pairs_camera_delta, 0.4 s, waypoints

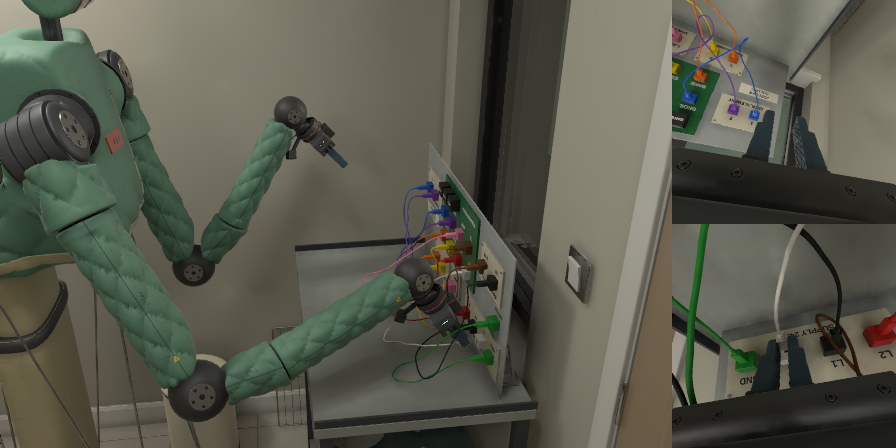R 289 261 1504, 58 70 41, -11 -44 89, 11. L 14 -177 1851, 65 57 51, -31 -41 86, 24. Base. Camera 983, -2 -90 -44

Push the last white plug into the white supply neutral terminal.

R: position x=+10 y=+0 z=+1 rotation rx=-0.5 ry=-0.2 rz=-0.1 grip=-10 | L: position x=+0 y=+0 z=+0 rotation rx=-0.1 ry=+0.0 rz=+0.0 | base forward=+0 left=+0 turn_left=+0.0
